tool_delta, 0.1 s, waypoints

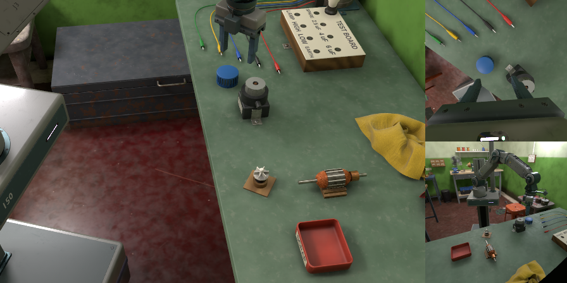R 74 687 952, -1 100 1, 82 1 -57, 68. Camera 809, 1 73 69, 100 -2 0

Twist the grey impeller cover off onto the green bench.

R479540499500501547500
